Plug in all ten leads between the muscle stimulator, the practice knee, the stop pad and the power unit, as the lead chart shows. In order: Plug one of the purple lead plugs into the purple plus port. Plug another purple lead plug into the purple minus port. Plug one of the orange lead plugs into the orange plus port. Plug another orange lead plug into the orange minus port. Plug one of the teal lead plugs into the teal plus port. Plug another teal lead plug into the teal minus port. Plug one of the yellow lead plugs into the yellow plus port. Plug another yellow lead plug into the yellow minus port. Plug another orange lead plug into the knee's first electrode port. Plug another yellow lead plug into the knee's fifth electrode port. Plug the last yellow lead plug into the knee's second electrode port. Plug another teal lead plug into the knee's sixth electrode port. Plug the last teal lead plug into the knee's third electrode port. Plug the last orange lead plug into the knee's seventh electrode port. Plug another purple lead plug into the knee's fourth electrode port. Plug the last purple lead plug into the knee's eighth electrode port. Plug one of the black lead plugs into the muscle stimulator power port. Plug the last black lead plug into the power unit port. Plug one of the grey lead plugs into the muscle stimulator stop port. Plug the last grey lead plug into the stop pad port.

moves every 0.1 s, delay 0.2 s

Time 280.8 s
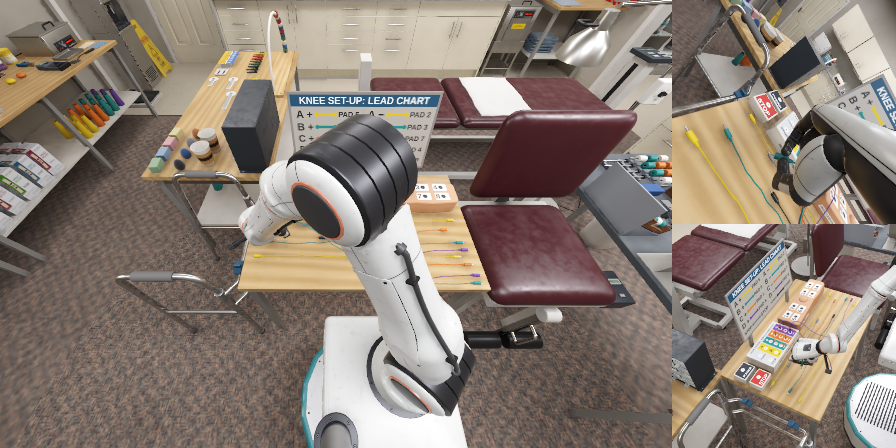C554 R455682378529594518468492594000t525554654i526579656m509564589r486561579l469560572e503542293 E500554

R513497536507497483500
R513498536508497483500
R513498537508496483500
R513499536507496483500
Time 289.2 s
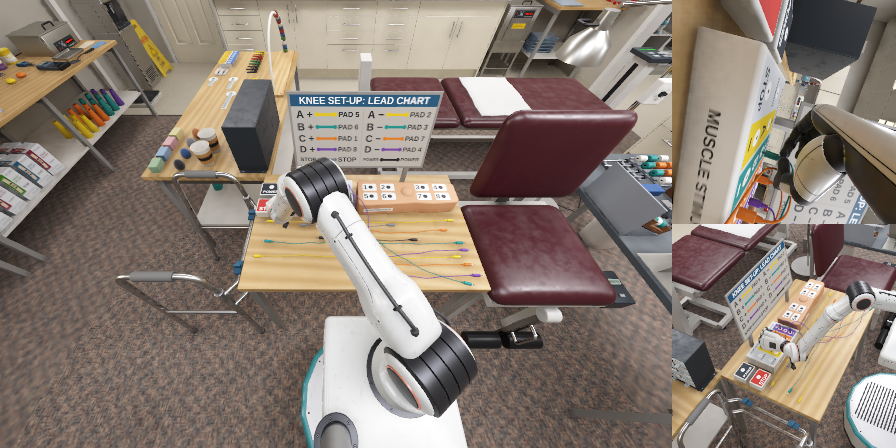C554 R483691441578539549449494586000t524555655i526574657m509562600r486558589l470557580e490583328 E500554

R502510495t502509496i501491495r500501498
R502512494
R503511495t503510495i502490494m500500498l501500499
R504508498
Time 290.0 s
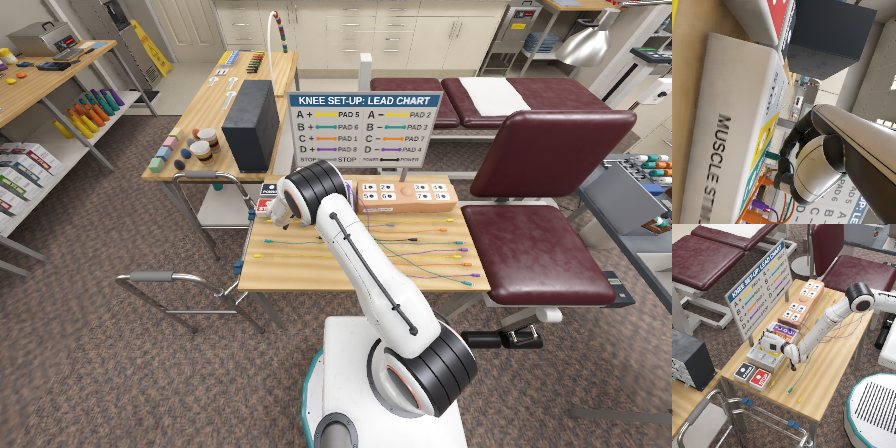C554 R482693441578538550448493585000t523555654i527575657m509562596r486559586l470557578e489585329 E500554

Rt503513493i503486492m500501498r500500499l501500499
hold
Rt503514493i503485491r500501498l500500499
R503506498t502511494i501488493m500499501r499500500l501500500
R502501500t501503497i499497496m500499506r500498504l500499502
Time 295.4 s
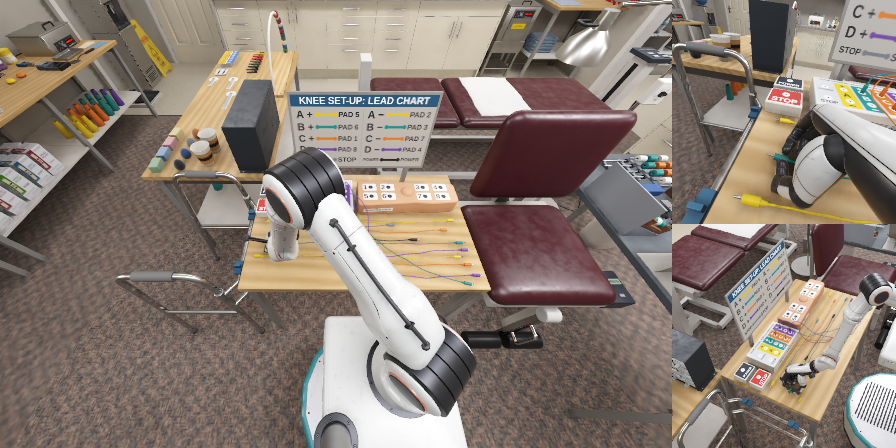C554 R430717381455589506513500599002t525549655i525584657m509562605r486557594l470555584e487567315 E500554

hold
Rt499503500i500496500
Rt499505500i500495500
hold
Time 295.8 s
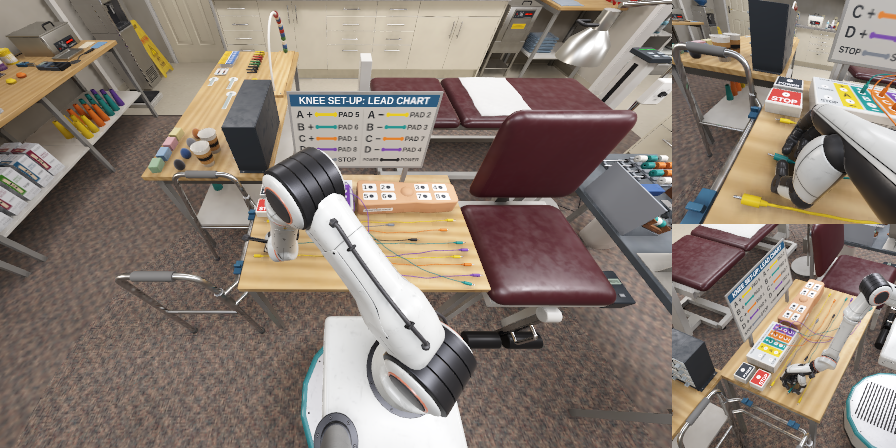C554 R430717382455589506513500599002t525549654i525584656m509562605r486557594l470555584e487567315 E500554

Rt499499500i500499500
Rt499500500i500498499m500500499r500500499
Rt500502499i501497498m500500496r500500496l501501496
Rm500500495
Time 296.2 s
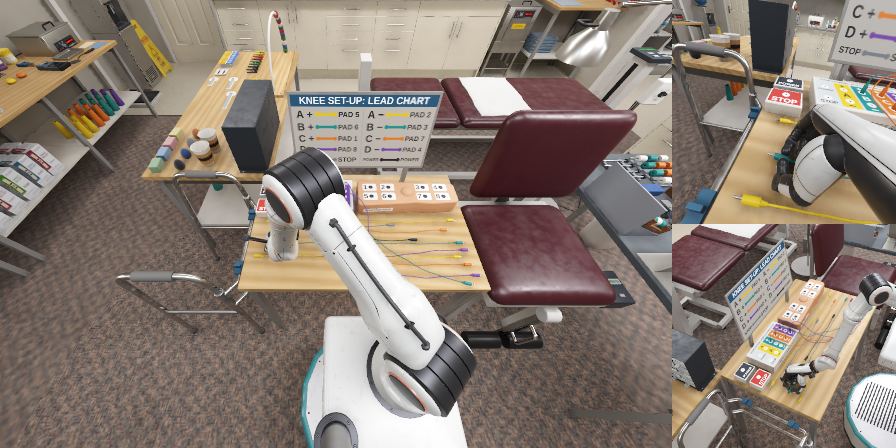C554 R430717382455589506513500599000t525552654i526581657m509562605r486557594l470555584e487567315 E500554

Ri501497499m500500495r500500496
Ri500497499m500500495r500500496l501501496
Rm500500496r500500496
Rm500500496r500501496l500501497
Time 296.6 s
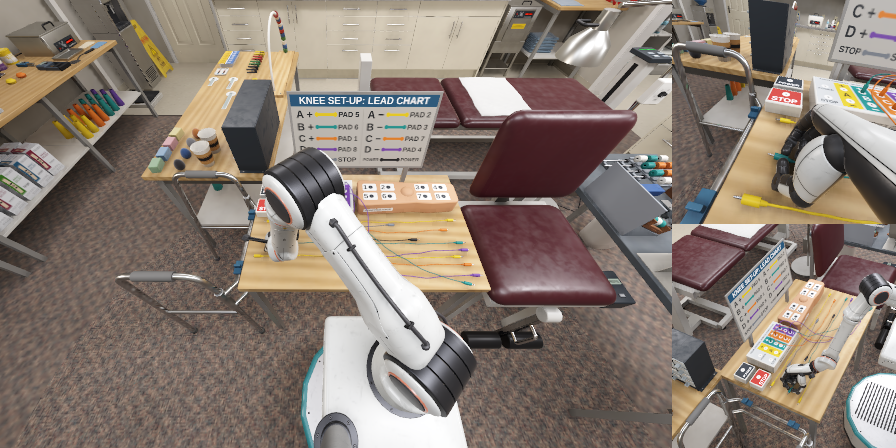C554 R430717382455589506513500599000t525552654i526580656m509562601r486557590l470556581e487567315 E500554

R501499499t500505498i501495498m500501496r500501497l500501497
R501492499t501512495i502489494
R502484499t501517492i503484491m500501497r499501497l500501498
R502476500501499498500t501513495i502488494m500501497r499501497l500501498
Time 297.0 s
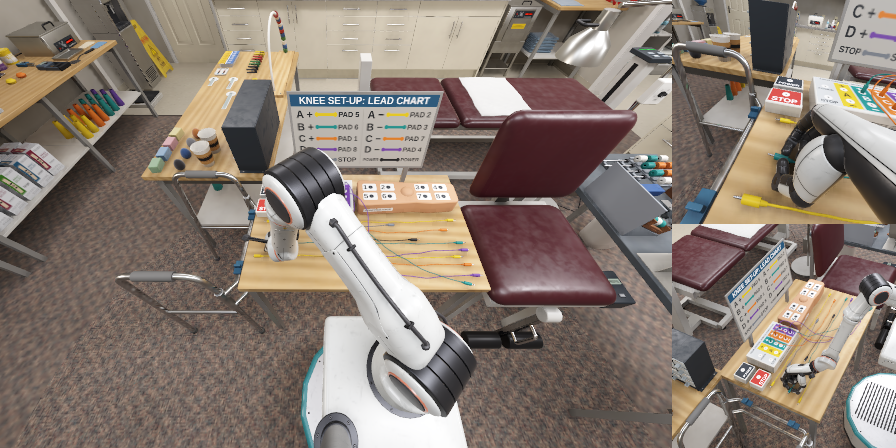C554 R430717381455589506513500599000t525552654i526579656m509562595r486557585l470557577e487567315 E500554

R502474500501498496500t501508497i502493497m500501496r500501496l500501497
R501474501501498494500t501508496i502492496r500501497
R502478501501498492500i501493496r500502498
R502482502502497491500t501510495i501491495
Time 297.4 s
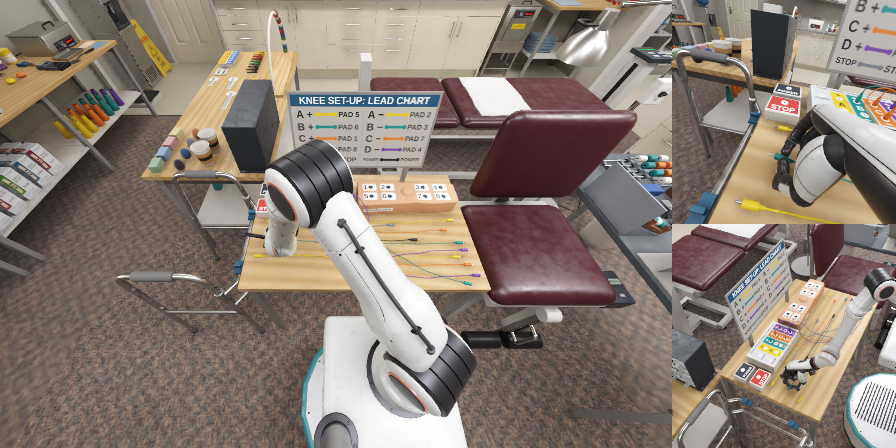C554 R431709382458590506512499599000t525553654i526579656m509564591r486558582l469559574e491561311 E500554

R503483502502497491500t502512494i502489494r499502499
R503485502502497490500t502513493i503488493
R503485503502497490500t501508496i501492496m500501499r500502499l500501499
R504485503502497490500t501510495i501491495r500501499
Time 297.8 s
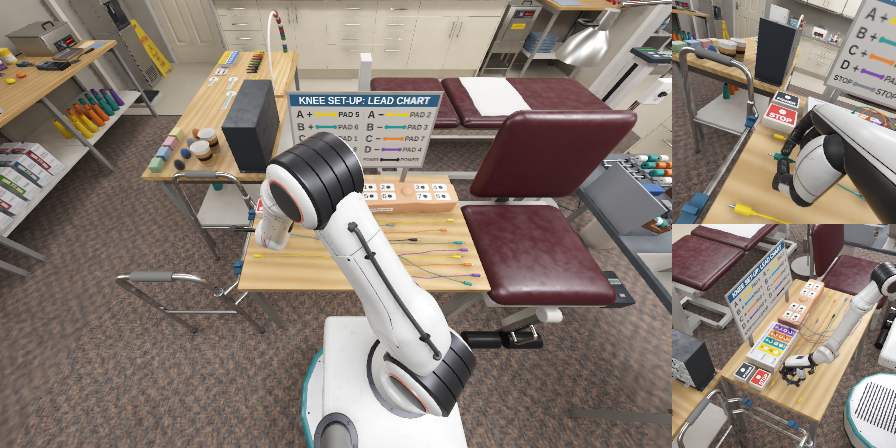C554 R432701383469595507508495600000t525553654i526579656m509564589r486560580l469559572e493555306 E500554

R506485504502497489500t501508496i500493496
R507484505502497488500t501509496i501492496
R508483507503496486500t502511495i502490495m500499501l501500501
R511482509504495484500t502513494i502488494
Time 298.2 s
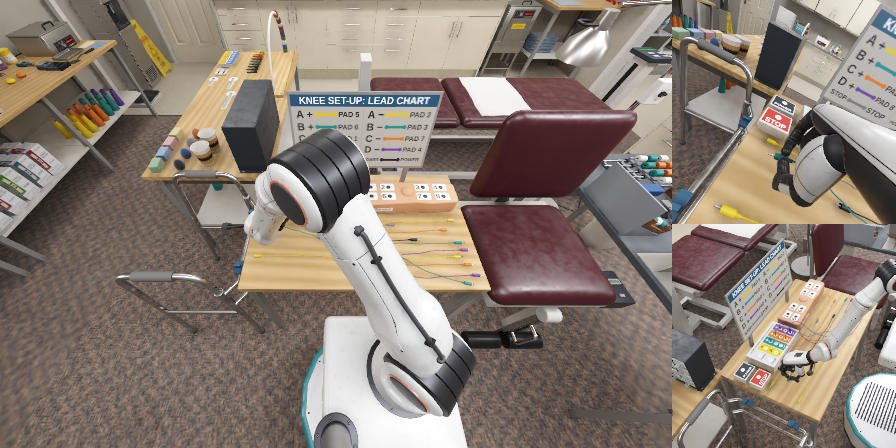C554 R434695385484598509503491600000t525553654i526579656m509565588r486561579l468560571e494552303 E500554

R514482511503495483500t502515492i503486492
R516484512503495482500t502517491i503485491
R516486514504495482500t503518490i504483490
R517489514504495482500
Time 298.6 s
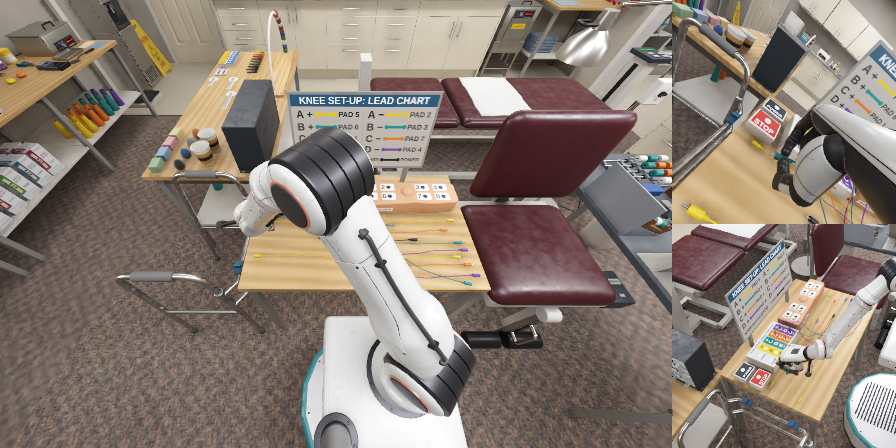C554 R440688389505599513494487599000t525553654i526579656m509564589r486561579l469560572e495550301 E500554

R517490515504495481500t503519490i504482490
R518492515504495482500
R518493515504495482500
R518495515504495482500
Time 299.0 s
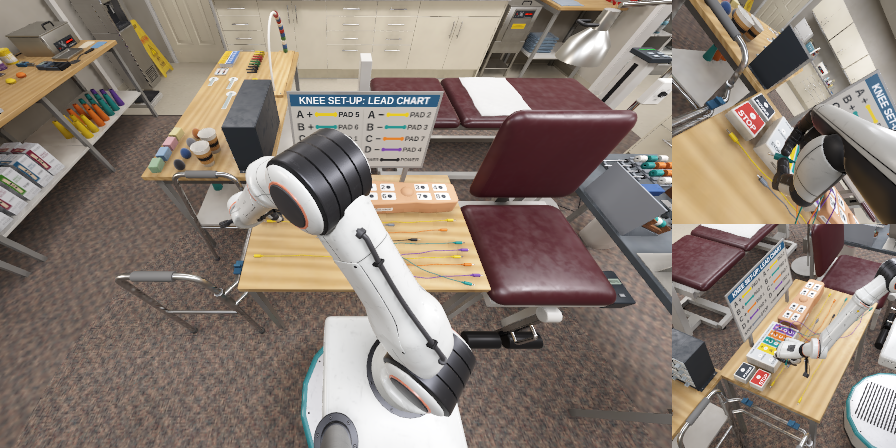C554 R448682396530593520482485597000t525553654i526578656m509564589r486561579l469560572e494552302 E500554

R519497515504495482500
R519497516505495483500
R519499515505495483500
R518500515504495483500
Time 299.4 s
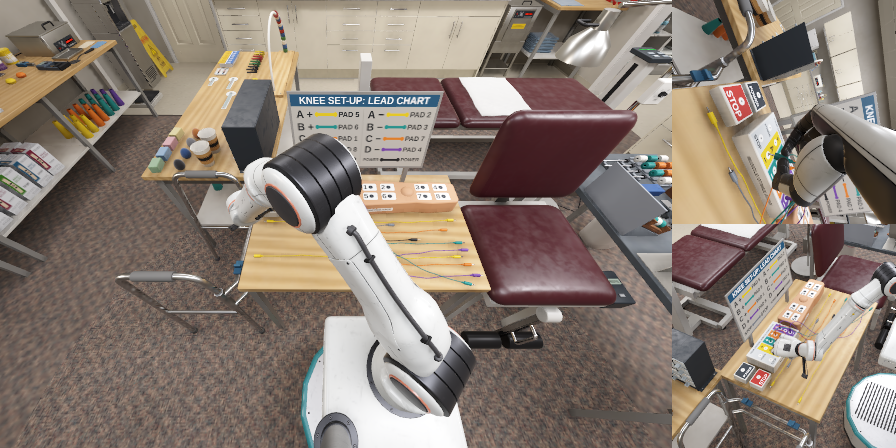C554 R457680403552581527471487595000t525553654i526578656m509564589r486561579l469560572e492555305 E500554

R519500515504495482500
R519501515504495482500
R520503515505495482500
R521505516505495482500
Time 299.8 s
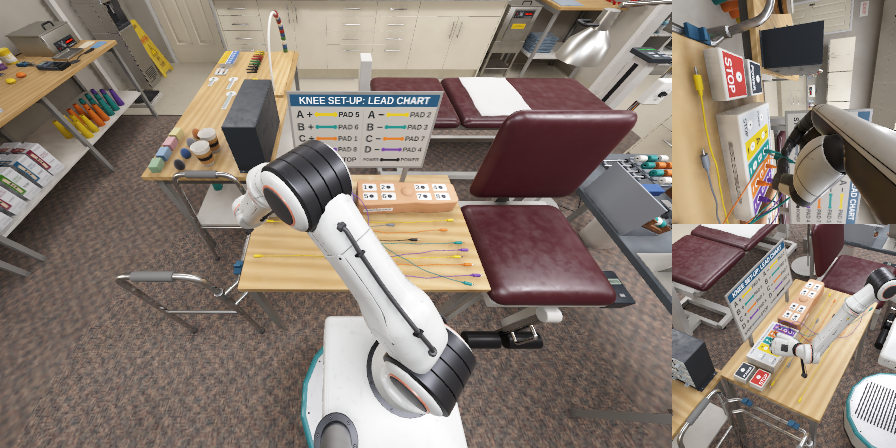C554 R465679410567565535462490592000t525553654i526578656m509564589r486561579l469560572e489561309 E500554

R522509516504495484500
R522513515503496488500t503518491i503484491
R521515513502497492500t503519490i504483490
R516513509t503520489
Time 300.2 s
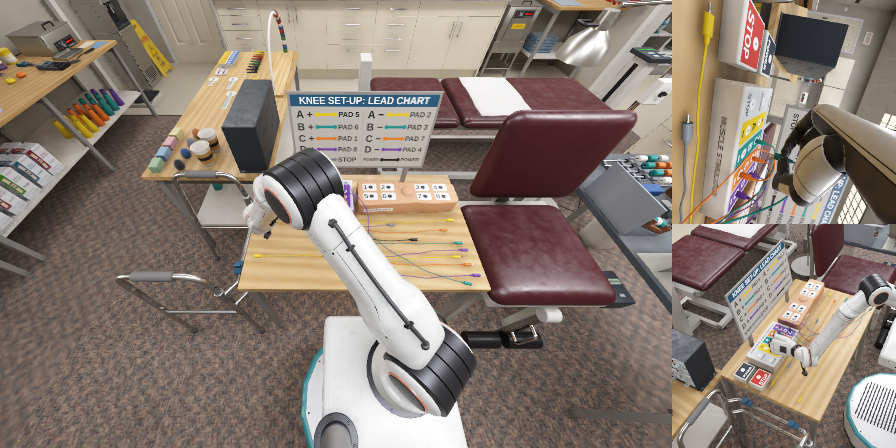C554 R476680419580541545452497588000t525553654i526578656m509564589r486561579l469560572e487569315 E500554

R511510505t503519490
R505504501t503517491i503484492
Rt502513493i502488494m500501499l500500499
R501499499t502509496i502492497r500501499
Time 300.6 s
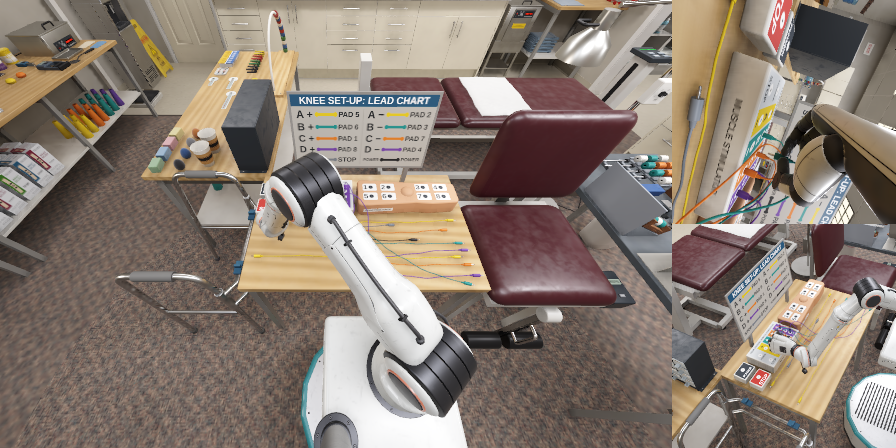C554 R482685423581534547450499587000t525553654i526578656m509564589r486561579l469560572e487574320 E500554

hold
R501499499l501500500
Ri501492495
hold
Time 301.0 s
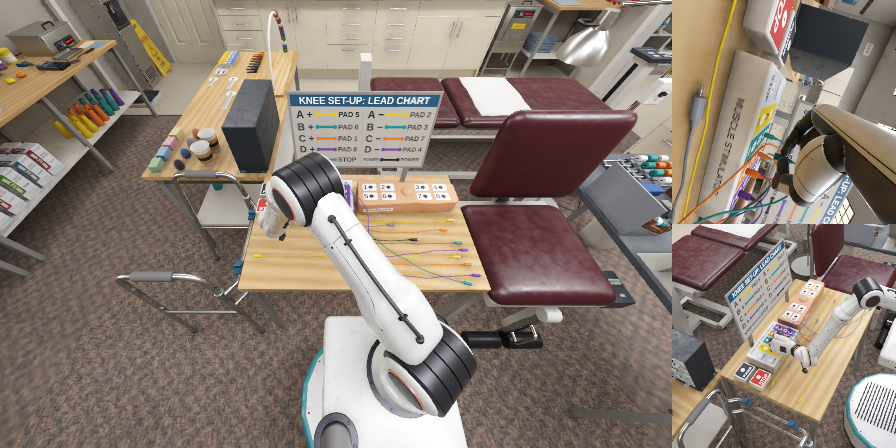C554 R483686424581534547450499587000t525553655i527579657m509565588r486562578l468560571e488574320 E500554

R501498498
Rm500499501r500499501l500499501
hold
hold
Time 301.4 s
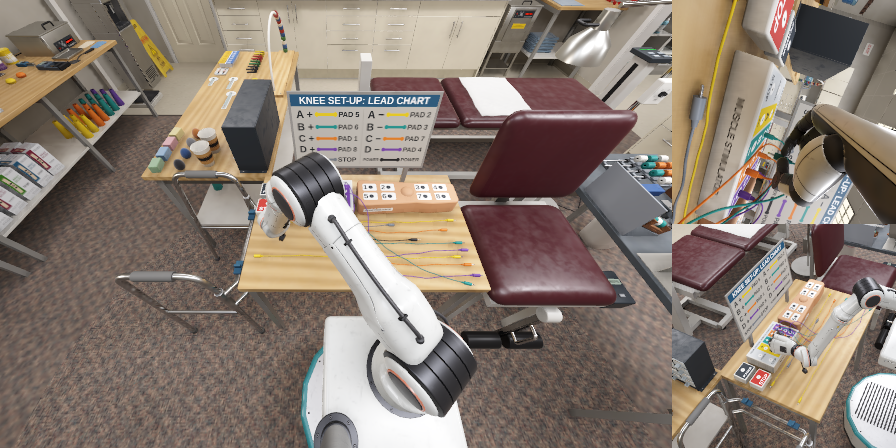C554 R483686423581534547450499587000t526553655i526579657m509565588r486562578l469560571e488574320 E500554

R500505499
R500511499501500500500
R501512499
R501509499
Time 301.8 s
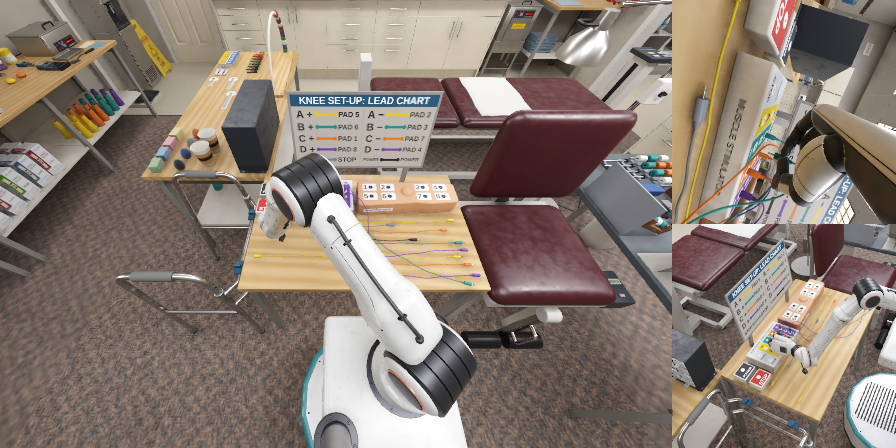C554 R483688423581534547450499587000t526553655i526579657m509564589r486561579l468559572e487575321 E500554

R501507499
R501507499
R500506499
R501505499500500501500
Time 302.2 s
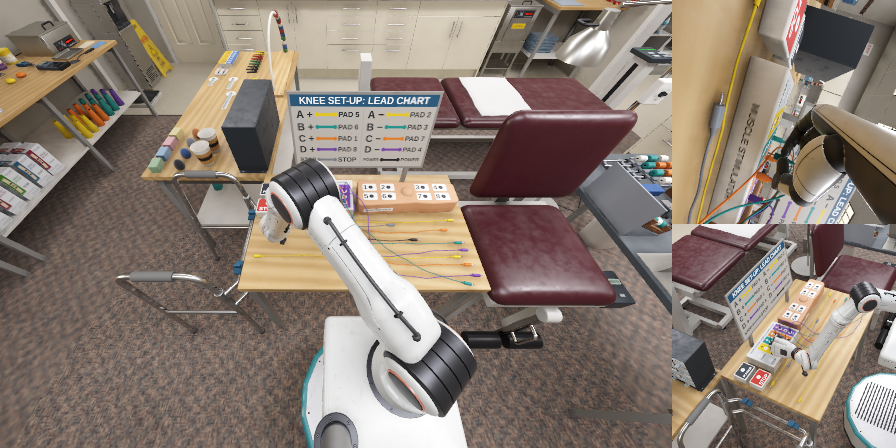C554 R483692423581534547450499587000t526553655i526579657m509564589r486561579l468559572e486579322 E500554

R501503498
hold
Rt501510495i502491496l501500500
Rt501512494i502489495
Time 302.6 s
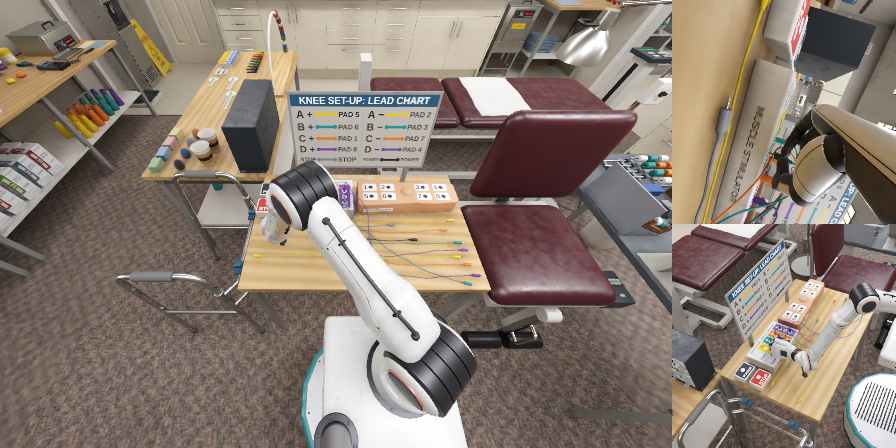C554 R482694423581534548450498587000t526553655i526579657m509564589r486561579l468559572e485580323 E500554

Rt502515492i503486493
R501501499t502517491i503484491
R501502498t502518490i503482490
R502503498t503519489i503481489
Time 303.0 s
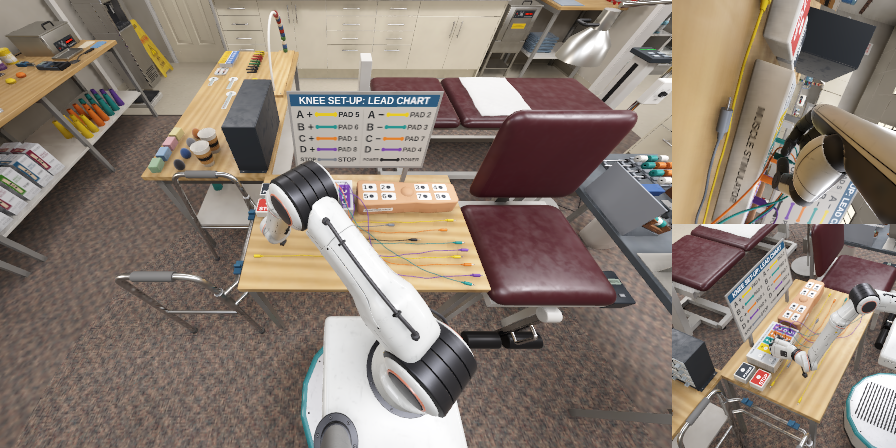C554 R482694423581534548450498587000t525554654i527579657m509564589r486561579l469559572e485580323 E500554

R503503498
R503504497i501480487
hold
hold
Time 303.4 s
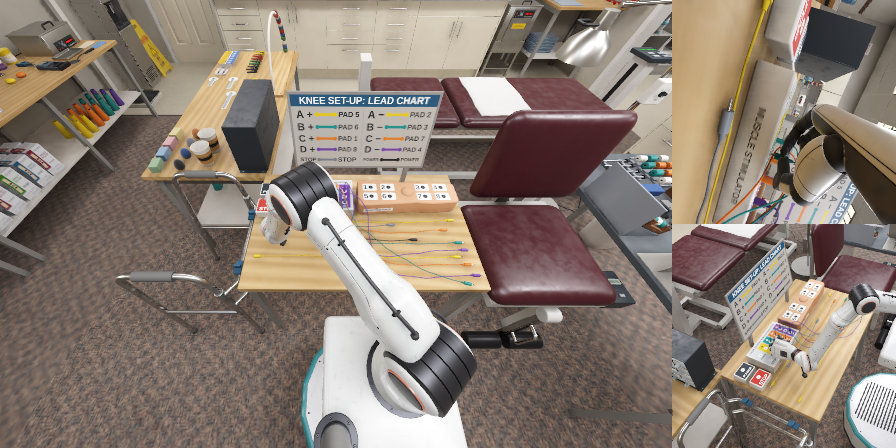C554 R482695423581534548450498587000t525554654i527579657m509564589r486561579l469559572e485581323 E500554

Ri504481488
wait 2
Rt502510495i502490495
Rt500499500i500499500
Ri500501500
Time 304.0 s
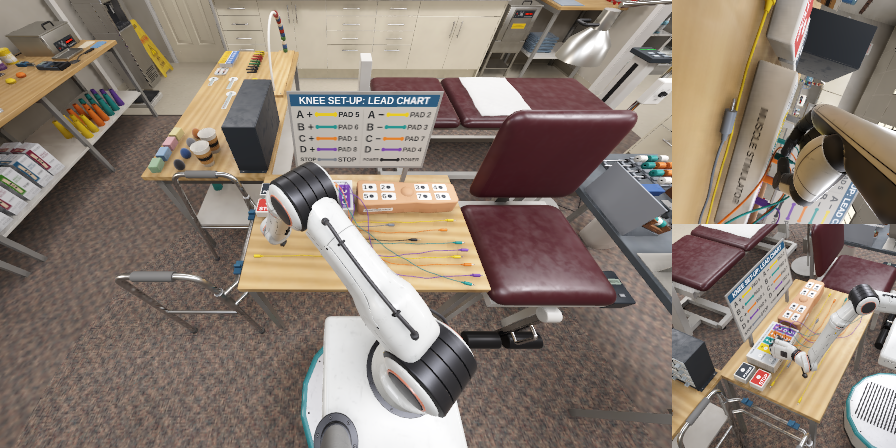C554 R483696423581534548450498587000t525554654i526579657m509564589r486561579l469559572e485581323 E500554

Rt500498500i500502500
Rt500498500i500502500
Rt500497500i500503500
Rt500496500i499505499m500499506r500497504l501498504
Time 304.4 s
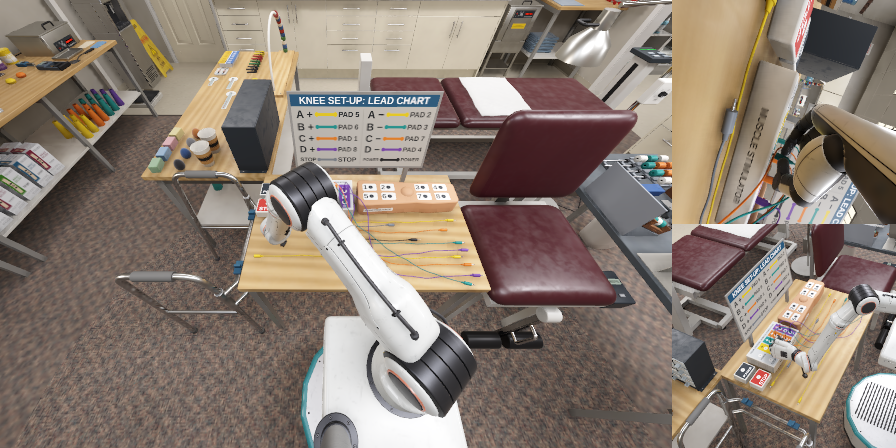C554 R483696423581535547450498587000t524552655i526581657m509564589r486561579l469559572e485581323 E500554

R501499499i499505499m500499508r500495505
Ri499503499m500499508r500498508l501497508
Ri500501500m499500509r500499505l500499505
R501496500501500501500i500499500m499500503r500500504l500499504
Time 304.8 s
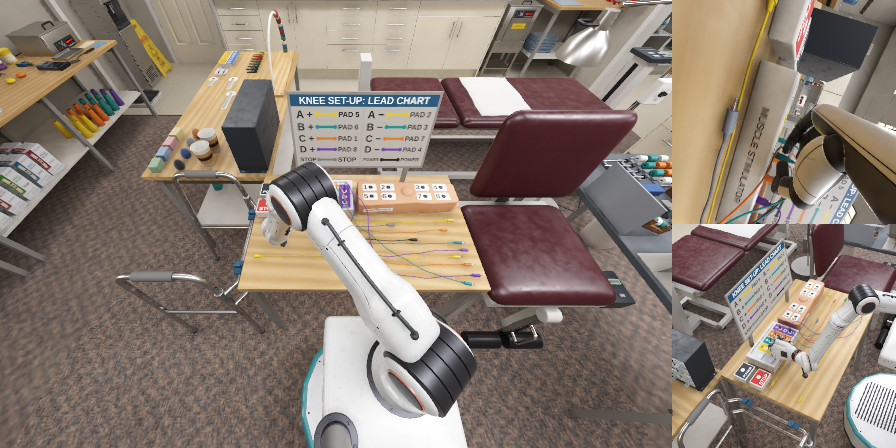C554 R483696423581535547450498587005t524548654i525586657m509563595r486557584l469557576e485581323 E500554

R502490502501499503500m500500503r500500503l501500502
R502487502501499504500m500500503r500500503l501500502
R502487500500500504500r500500503l501500502
R501491499500500503500m500500503r500500503l500500503
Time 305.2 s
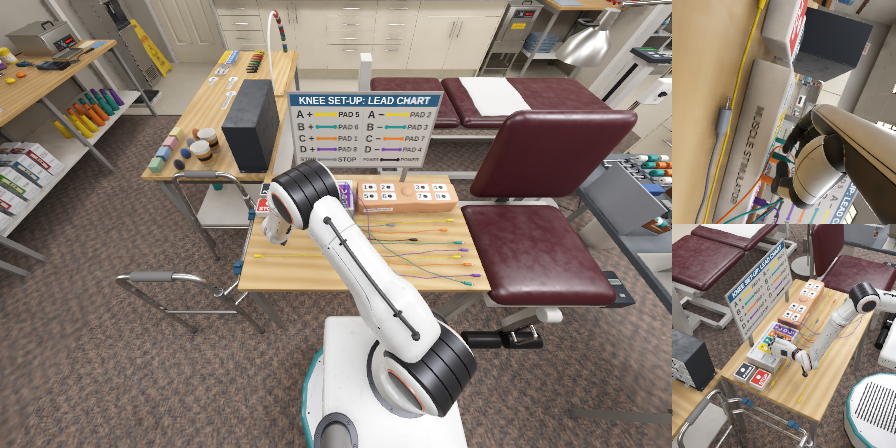C554 R483694424580536549449496586005t524548655i525586657m509562601r486557590l469556581e486580323 E500554

R501495500m500500503r500500503
Rm500500502
hold
hold
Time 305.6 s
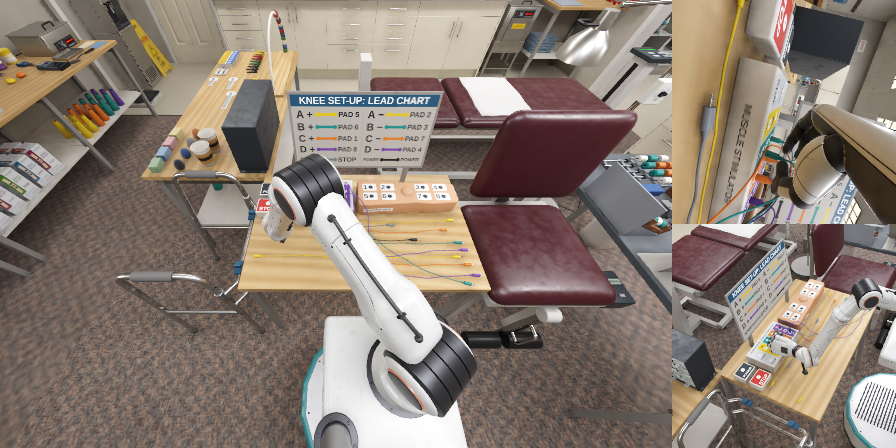C554 R483691424578539549449494586005t524548655i525586657m509562604r486557593l469556584e488576322 E500554

R501498499t500505500i501495500
hold
Ri501495500
R501498500t500503500i500495500
Rt500503500i500495500
Rt500503500i500495500
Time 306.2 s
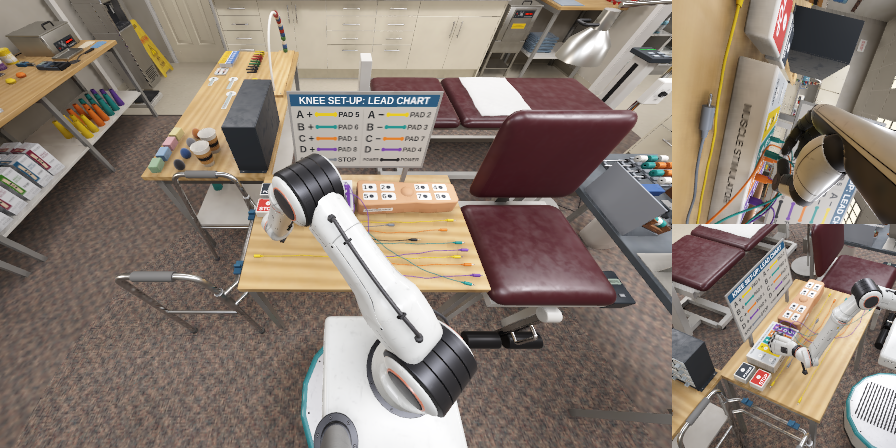C554 R483691424578539549449494586000t524552655i526582657m509562605r486557594l469556584e488576322 E500554

R500500499t500504500i501495500
Rt500504500
R500502498t501503498i501496497
R500504498t501504498i501495497m500500498r500500498l501500498
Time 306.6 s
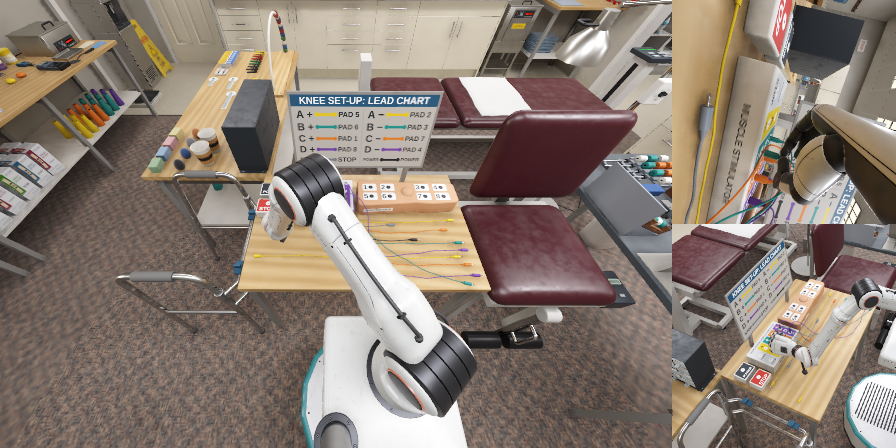C554 R483691424578539549449494586000t524555655i526577657m509562605r486557594l469556584e488576322 E500554

R501506497t501505497i501494497m500500497r500500497
R502508496m500500496r500501496l501500497
R502509495t501506497m500500496
R502511494r499501497l500500498
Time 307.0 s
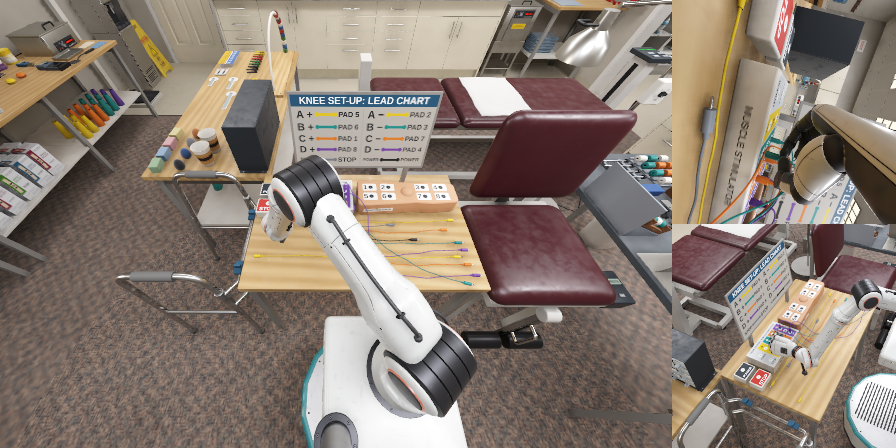C554 R482692424578539549449494586000t524556655i527576657m509562604r486557592l470556583e487577322 E500554

R504511496
R504509498t501506497i501492496m500500498l500501498
hold
R503509496t502507497i502491496r500500499
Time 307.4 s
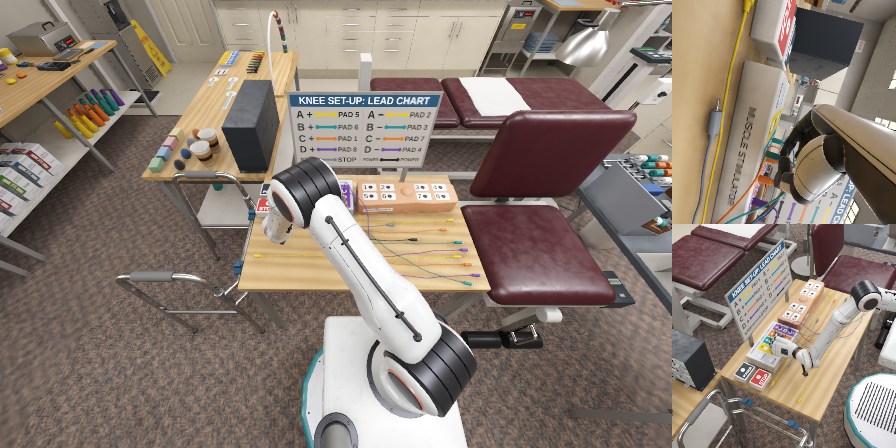C554 R482693423578538549449493586000t524556655i526576657m509562600r486558589l470556581e487578322 E500554

hold
Rt502509496i502490495m500500499r500501498l501500499
hold
Rt502510495i502489494m500500498l500500499
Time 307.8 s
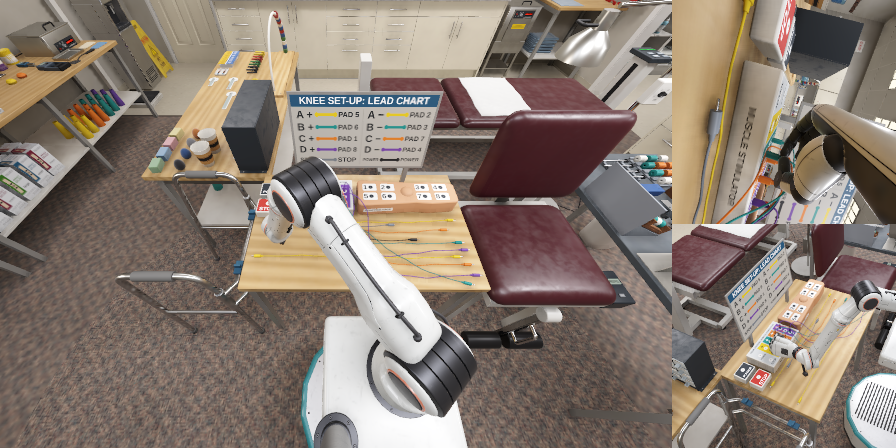C554 R482693424578538549449493586000t524556655i527576658m509562598r486558588l470557579e486577322 E500554

R504508497t502507496i502491495l500500499
R503504499t501502499i501497499m499500500l501500500
R500499499t500499500i500501500m500500501r500500501l500500501
R492494493t500498500
R483490486500500501500t500498500i500503500
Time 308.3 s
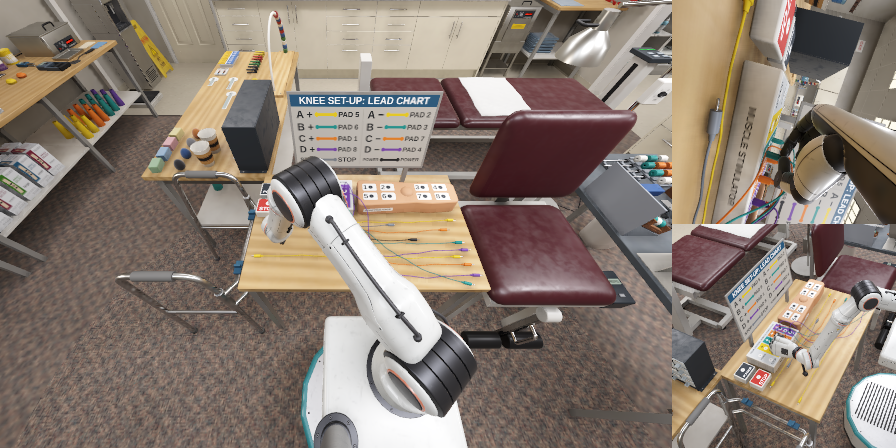C554 R482693423578538549449493586000t524556655i526576657m509562596r486559586l469557578e487577322 E500554

R476486477499501505500t500496500i499505500m500500502r500499501l501500501
R475486472497502510500t500494500i499507500m500500503r500500503l501500502
R478489472495503514500i499505499m500499505r500498504l501499504
R483492476494504516500t501497500m500499505r500499504l501498504
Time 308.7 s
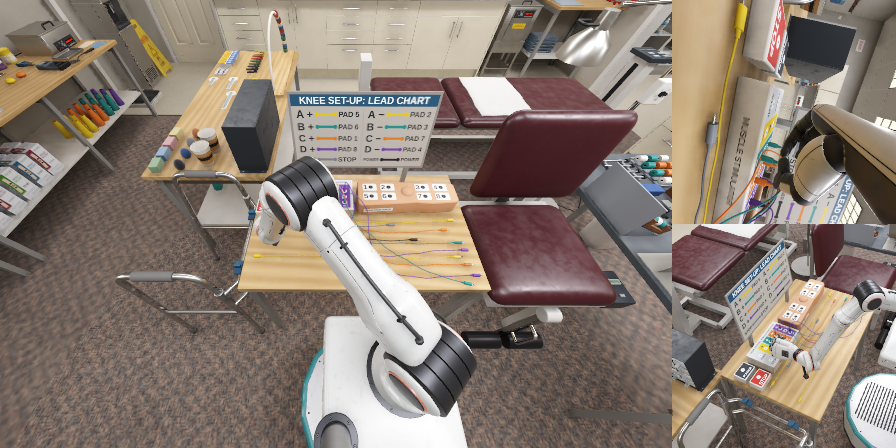C554 R476689418577542548450493586000t524554655i526579658m509562598r486558587l469557579e485573317 E500554

R486495479494505517500m499500503r500500503l501499503
R486496479494505517500m499501503r500500502
R487496479495504517500r500500502l500500501
R488496479495504518500
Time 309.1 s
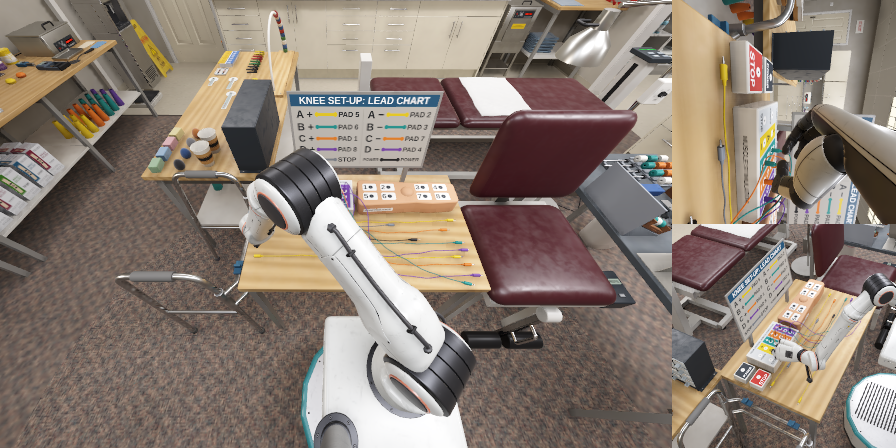C554 R466687407567562541456489589002t524549655i525584657m509561603r486557592l470555583e486564310 E500554

R488497480494504518500
R487498480494504517500
R487499479494504517500
R488499479494504517500
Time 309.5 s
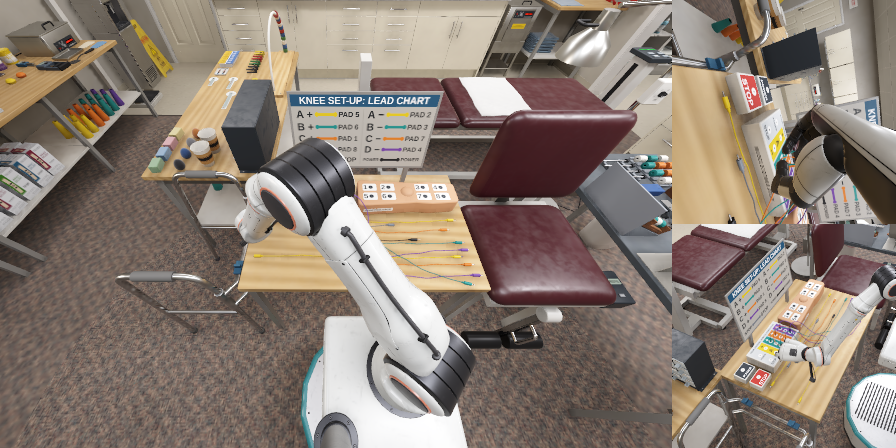C554 R459687398551580532465485593003t525549655i525585657m509562605r486557594l469555584e491556304 E500554

R488499479494504518500
R488500479494504518500
R488501479494504517500
R488502480495504517500
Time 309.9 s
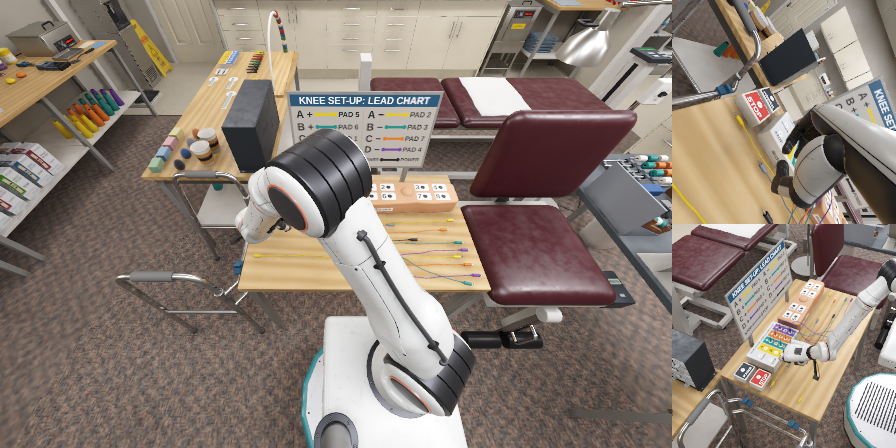C554 R453688389533591524474485595003t525549655i525585657m509562605r486557594l469555584e495550300 E500554

R488502480495504518500
R488503479494504518500
R490504482495503516500
R491505483495503514500
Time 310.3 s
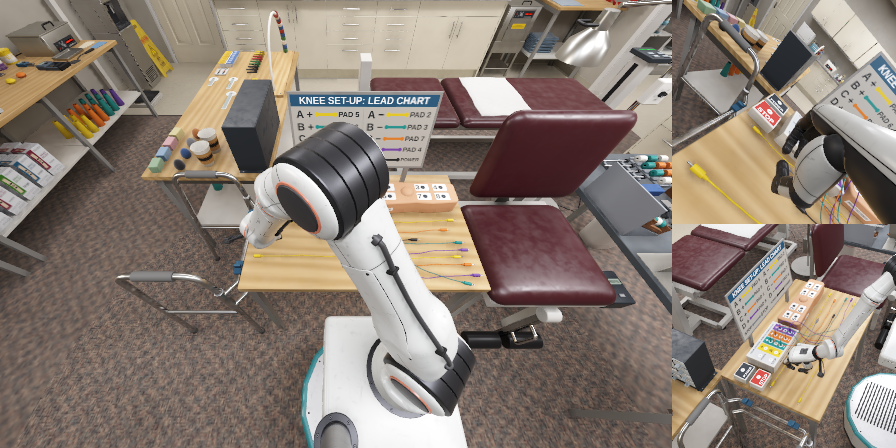C554 R446689380509598515483487598003t525549655i525585657m509562605r486557594l469555584e498546297 E500554

R492505484495503513500
R492504486496502512500
R494505488497502511500
R494506489497502511500
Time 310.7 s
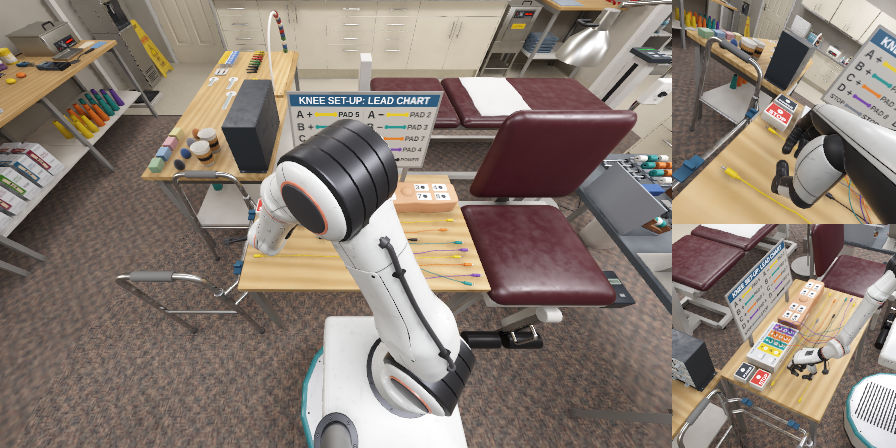C554 R439691371485599507492492599003t525549655i525585657m509562605r486557594l469555584e500545296 E500554

R495507490497502510500
R495508491497502510500
R495510491497502509500
R495513491497502509500
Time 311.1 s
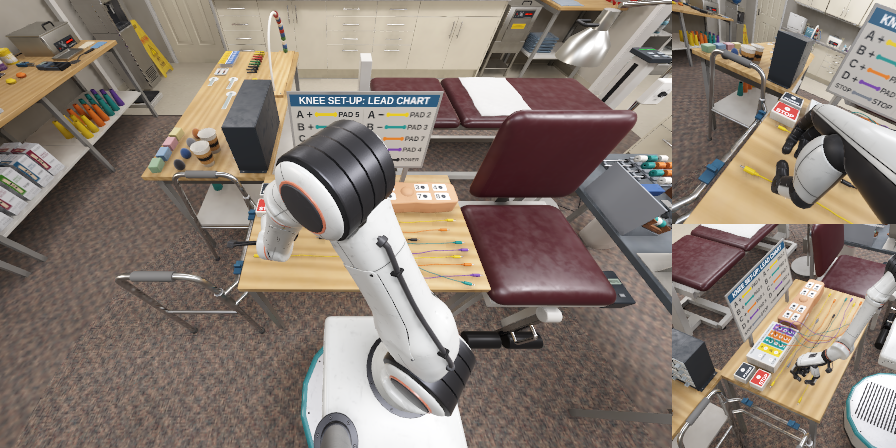C554 R435694366470595504496495600003t525549655i525585657m509562605r486557594l469555584e499546297 E500554

R496518492497501508500
R498522494498501507500
R499521497
R500517499
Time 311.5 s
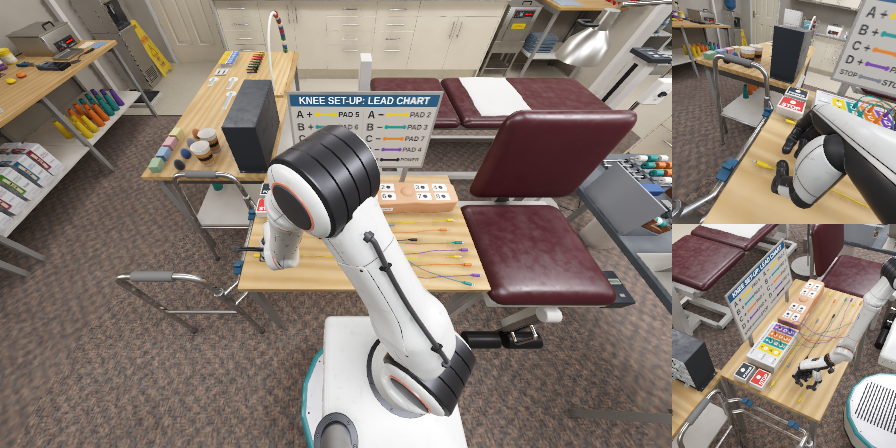C554 R432700362458591500499499600003t525549655i525585657m509562605r486557594l469555584e496550300 E500554

R500509500
R501502499
Ri501499500
hold
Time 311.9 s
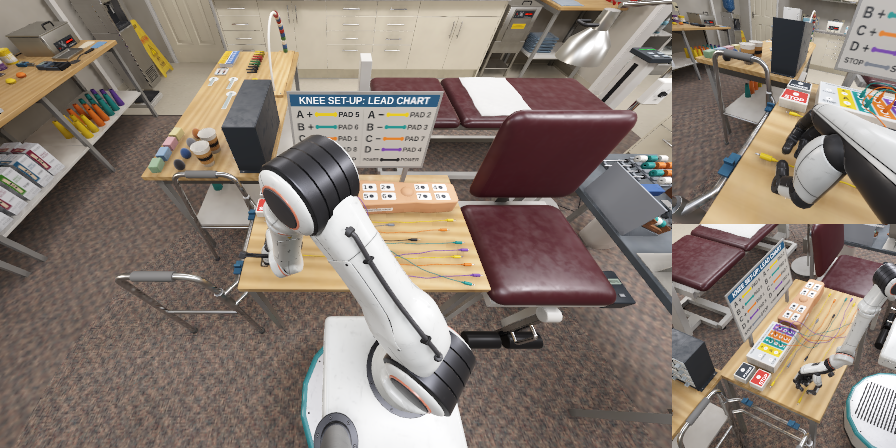C554 R431707361455589500500500600003t525549655i525585657m509562605r486557594l469555584e491555304 E500554

R500500500
R493506503i499500500
R485512505i499500500
R480517506500501500500
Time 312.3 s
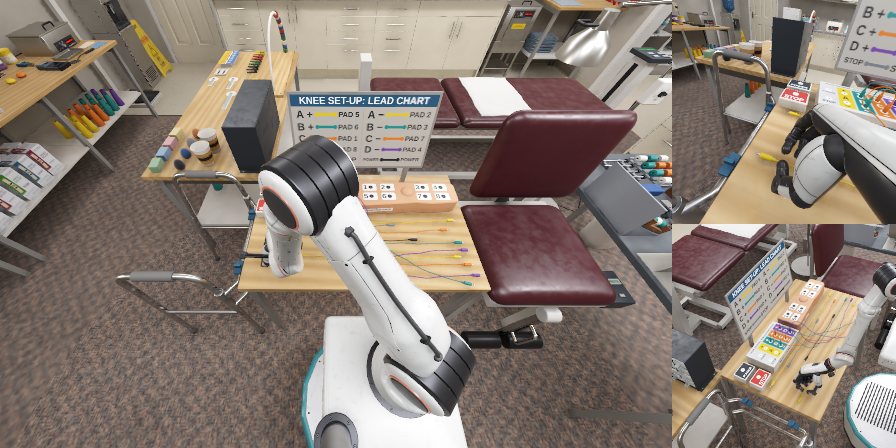C554 R431708361455589500500500600003t525549655i526584657m509562605r486557594l469555584e491555304 E500554

R482517506
R490515503
R497512501
R501506500
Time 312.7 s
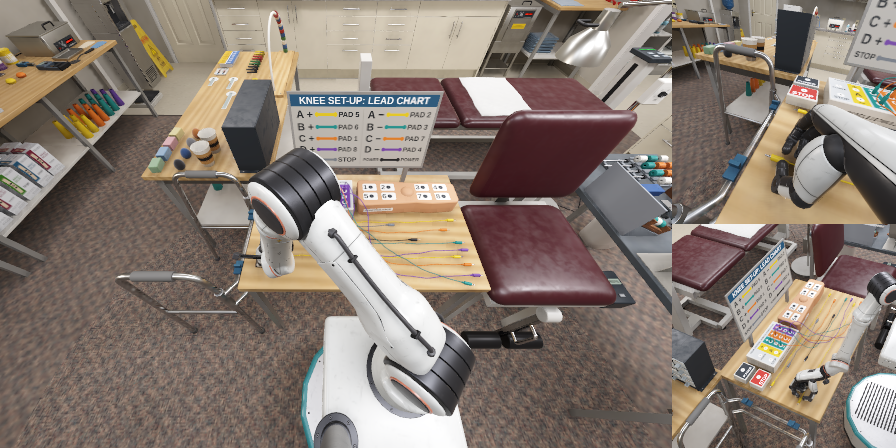C554 R424715364455589500500500600003t525549655i526584657m509562605r486557594l469555584e485563307 E500554

R502503499
Rt499500501
hold
R501503499
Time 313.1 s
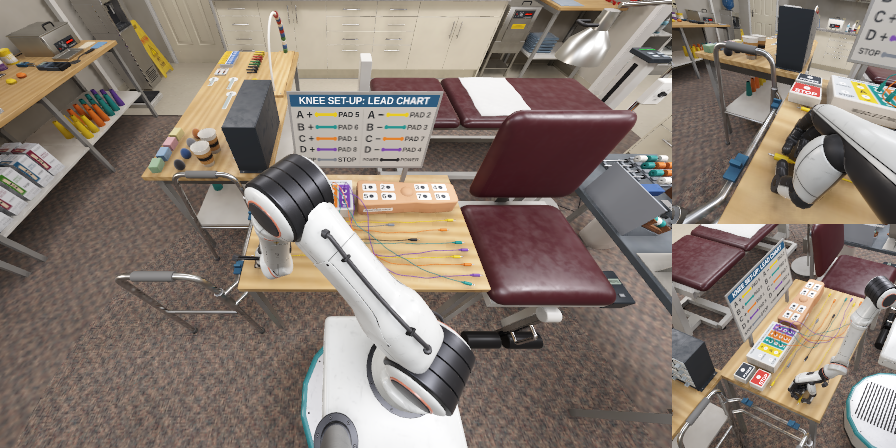C554 R422717364455589500500500600002t525549654i526584656m509562605r486557594l469555584e483565308 E500554

Rt499503501i500496501
Rt499504501
Ri500495500
Rt499499500i500499500
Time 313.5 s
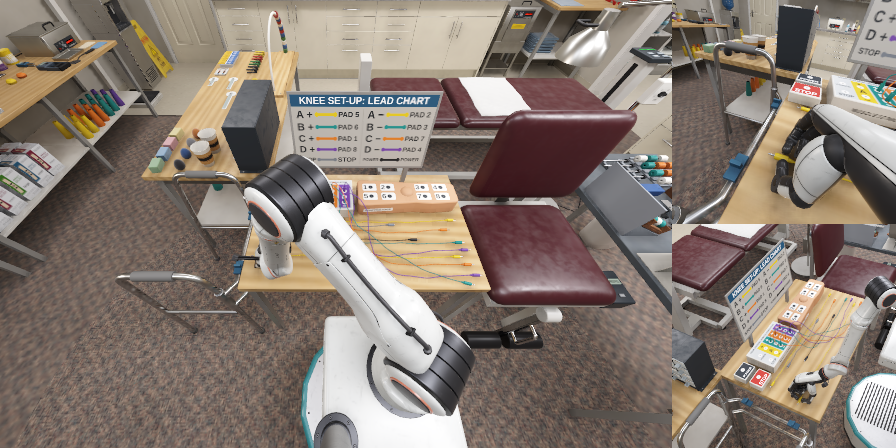C554 R422717364455589500501500600002t525550654i526583656m509562605r486557594l469555584e483565308 E500554

Rt499501499i500498499m500500499r500500499l501500499
Rt500502498i501497498m500500495r500500496l501501496
hold
Rt499502500i500497499m500500495r500500496l501501496
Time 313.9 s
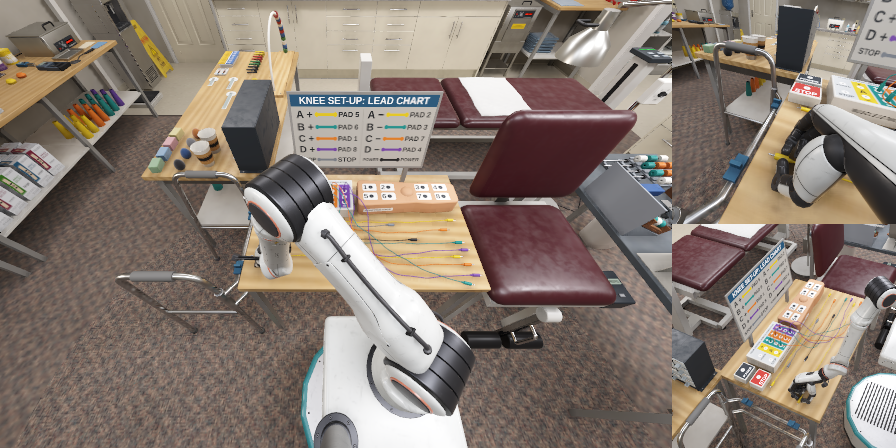C554 R422717364455589500501500600000t525551654i526581656m509562604r486557593l470555584e483565308 E500554

Rm500500496r500500496l501501496
Rm500500496r500500496
Rm500500496r500501496l500501497
R502500499t500506498i501494497m500500496l500501497
